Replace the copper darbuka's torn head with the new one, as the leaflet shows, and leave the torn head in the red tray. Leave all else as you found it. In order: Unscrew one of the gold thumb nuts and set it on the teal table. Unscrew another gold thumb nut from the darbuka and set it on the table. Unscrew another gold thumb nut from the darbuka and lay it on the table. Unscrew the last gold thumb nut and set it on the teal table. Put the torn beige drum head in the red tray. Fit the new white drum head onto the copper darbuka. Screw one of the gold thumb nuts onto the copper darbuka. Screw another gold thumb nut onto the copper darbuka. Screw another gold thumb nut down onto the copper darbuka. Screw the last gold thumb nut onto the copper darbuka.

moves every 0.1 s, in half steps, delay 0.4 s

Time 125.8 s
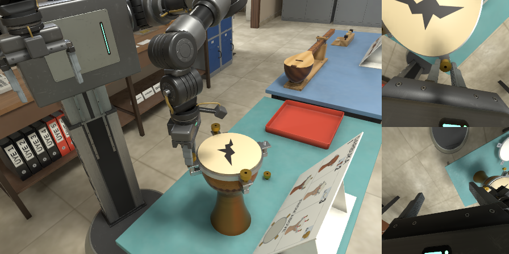C535 R417561384500600500580500561110e362483354 L488620386500600500477500403025e517528434

L501500502500374500500e500498500
L501500502500376500500e500500500
L501500502500374500500e500500500
L501500502500400500510
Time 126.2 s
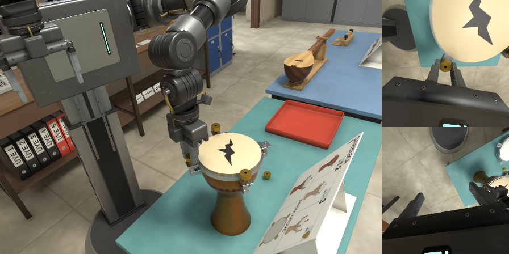C535 R418561384500600500580500561110e362483354 L488620385500600500561500421025e517528434

L501500502500446500500
hold
hold
L500498500500528500500
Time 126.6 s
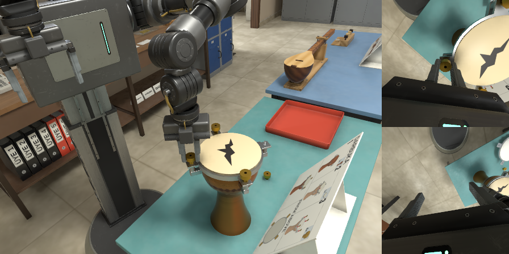C535 R418561384500600500580500561110e362483354 L488620385500600500600500507025e517528434

L498498501500574500500
L498500501500610500500e489474498
L500500500500624500500
L500498500500626500500
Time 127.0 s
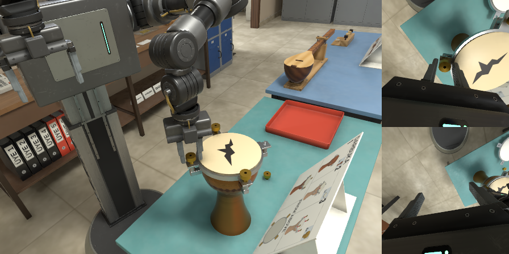C535 R418561384500600500580500561110e362483354 L489620386500600500598500519035e518529435

L500498500499624498500e486470498
L500500500500626500500
L500500500500626500500
L500500500500628500500
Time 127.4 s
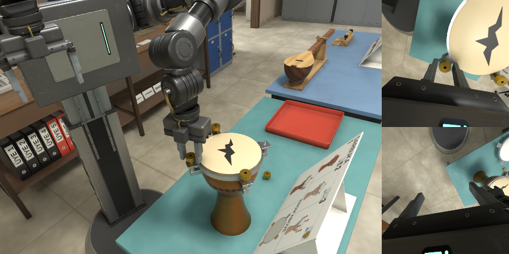C535 R418561384500600500580500561110e362483354 L489620386500600500585500447035e516525434

L500498500500626500500e483472497
L500500500500626500500e489482498
L498500501500626500500
L498500501500626500500e500500500
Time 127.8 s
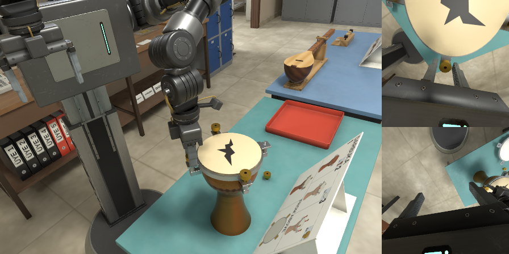C535 R418561384500600500580500561110e362483354 L488620386500600500513500401035e513519434

L500498500500626500500
L503500500500626500500e506506501
L500500500500628500500
L500500500500626500500e504504502
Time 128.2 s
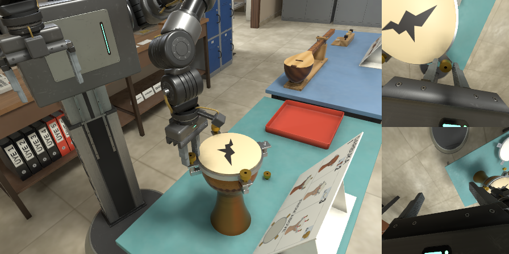C535 R418561384500600500580500561110e362483354 L488620386500600501431500427035e510516433

L500500500500626500500
L501500502500626500500e504502502
L500498500500626500500e501498502
L500500500500626500500e504502502
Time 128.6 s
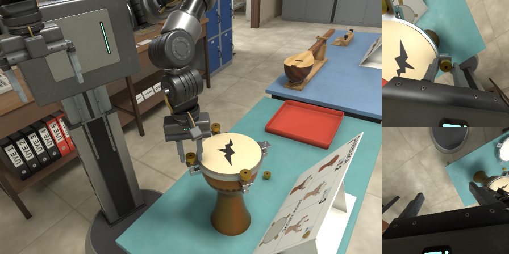C535 R418561384500600500580500561110e362483354 L489620386500600501400500507035e510516433

L500500500500626500500e503504500
L500500500500628500500
L500500500500626500500
L498500501500600500500
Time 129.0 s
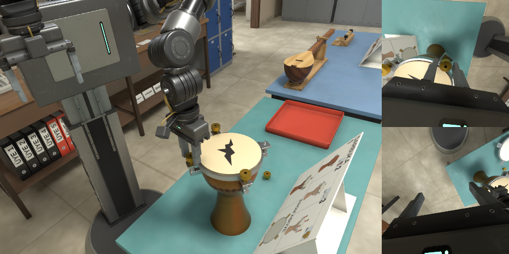C535 R418561384500600500580500561110e362483354 L489620386500600500442500581035e510516433

L498498501500552500500
hold
hold
hold
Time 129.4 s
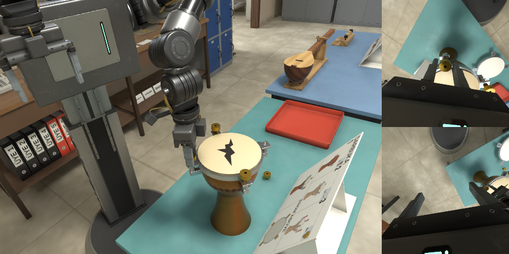C535 R418561384500600500580500561110e362483354 L489620386500600500525500597035e509514433

L500500500500500500485
hold
hold
hold
L500500500500472500500
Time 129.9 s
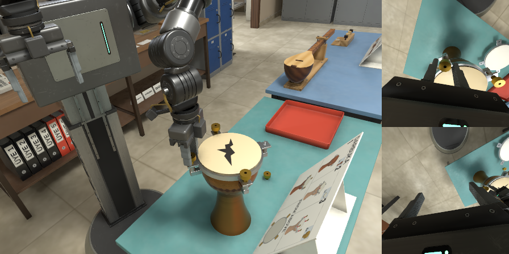C535 R418561384500600500580500561110e362483354 L489620386500600500538500592035e509513433

L500500500500426500500
L500500500500390500500
L500500500500376500500
L500500500500374500500
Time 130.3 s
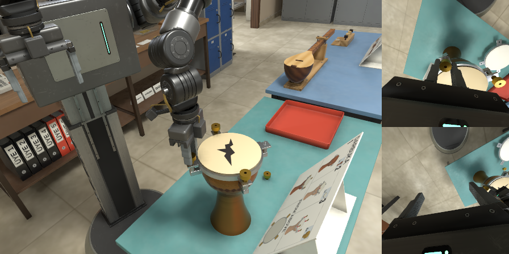C535 R418561384500600500580500561110e362483354 L488620386500600500538500592027e509513433

L500500500498372501500
L500500500498374501500
L500500500498374501500
L500500500500374500500
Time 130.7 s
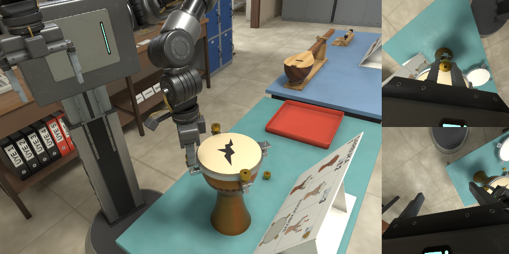C535 R418561384500600500580500561110e362483354 L488620386501600500475500597027e511517433

L500500500500372500500e512526503
L500500500500374500500
L500500500500374500500e507514502
L501500502498376501500e501500502
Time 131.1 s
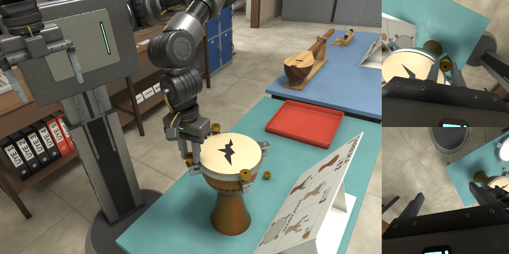C535 R418561384500600500580500561110e362483354 L488620386500600500409500542027e515523434

L501500502498374501500
L501500502500372500500e501498502
L503500500500374500500
L503500500500376500500e497492500
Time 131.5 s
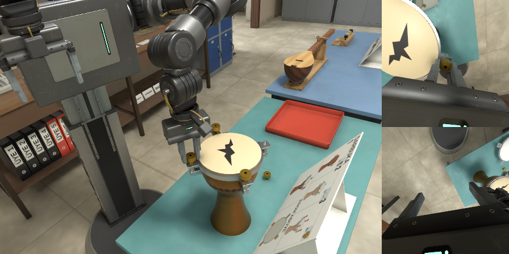C535 R417561384500600500580500561110e362483354 L488620386500600500406500465027e517528434

L503500500500374500500
L503500500500372500500e501498502
L501500502500372500500e501498502
L502500503500374500500e497490500
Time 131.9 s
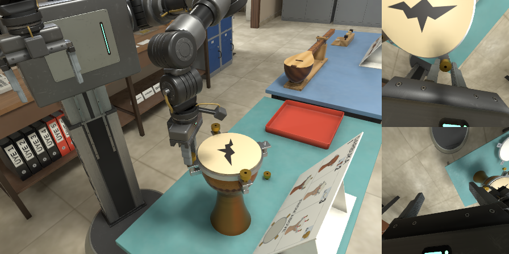C535 R417561384500600500580500561110e362483354 L488620386500600500467500406027e517528435

L502500503500374500500e497494500
L503500500500374500500e500500500
L501500502500374500500e500500500
L501500502500400500510
